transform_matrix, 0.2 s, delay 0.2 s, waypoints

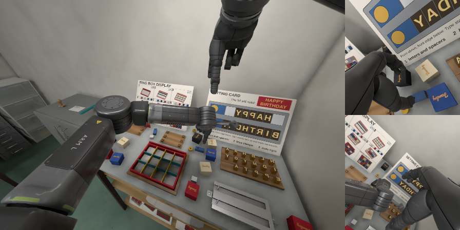R 437 -4 439, 0 0 -100, 100 0 0, 96, tips 15 -12 123, 24 105 124, 6 106 125, -10 40 66, -21 39 59. L 571 -24 99, 0 -1 -100, -100 3 0, 56, tips 15 -11 124, 24 -82 125, 6 -83 125, -10 -40 66, -21 -39 60. Base. Head 15 31. Camera 117 23 543, 79 22 -58, 26 -97 -2
right matrix: -0.001 1.000 -0.003 0.437 1.000 0.001 0.002 -0.004 0.002 -0.003 -1.000 0.439; gripper: 0.096; thumb: 0.015 -0.012 0.123; index: 0.024 0.105 0.124; middle: 0.006 0.106 0.125; ring: -0.010 0.040 0.066; little: -0.021 0.039 0.059
left matrix: -0.025 -1.000 0.002 0.571 -1.000 0.025 -0.009 -0.024 0.009 -0.003 -1.000 0.099; gripper: 0.056; thumb: 0.015 -0.011 0.124; index: 0.024 -0.082 0.125; middle: 0.006 -0.083 0.125; ring: -0.010 -0.040 0.066; little: -0.021 -0.039 0.060
base: 0.000 0.000 0.000
head: 0.259 0.544

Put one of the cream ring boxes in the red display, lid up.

right matrix: 0.000 1.000 -0.002 0.437 1.000 0.000 -0.001 -0.003 -0.001 -0.002 -1.000 0.439; index: 0.023 0.106 0.124; ring: -0.010 0.040 0.067; little: -0.021 0.039 0.060
left matrix: 0.079 -0.997 0.001 0.595 -0.997 -0.079 -0.001 -0.065 0.002 -0.001 -1.000 0.078; gripper: 0.057; little: -0.021 -0.039 0.059
head: 0.247 0.545
